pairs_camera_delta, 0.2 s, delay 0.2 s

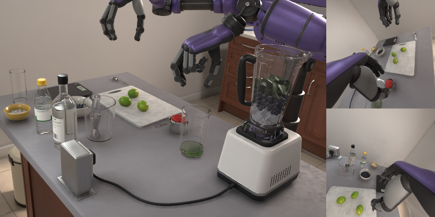R -172 -332 1579, -4 98 20, -93 4 -37, 86, tips 27 25 218, 37 134 219, 7 141 219, -22 136 213, -48 140 191. L 126 -110 1366, -10 90 42, 99 11 1, 67, tips 26 -35 218, 42 -128 219, 11 -129 219, -17 -70 115, -37 -67 102. Camera 682, 8 -90 -42

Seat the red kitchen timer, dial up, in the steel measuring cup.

R: position x=+0 y=+0 z=+0 rotation rx=+0.0 ry=+0.0 rz=+0.1 grip=-6 thumb thumb_x=+0 thumb_y=+4 thumb_z=+0 index index_x=+0 index_y=+0 index_z=+0 middle middle_x=+0 middle_y=-3 middle_z=+0 ring ring_x=+0 ring_y=-1 ring_z=+0 little little_x=+0 little_y=-1 little_z=+0 | L: position x=+49 y=-36 z=+6 rotation rx=+0.8 ry=-5.9 rz=-4.4 grip=-1 thumb thumb_x=+0 thumb_y=+0 thumb_z=+0 index index_x=+0 index_y=+1 index_z=+0 middle middle_x=+0 middle_y=+0 middle_z=+0 ring ring_x=+0 ring_y=+0 ring_z=-1 little little_x=+0 little_y=-1 little_z=+1
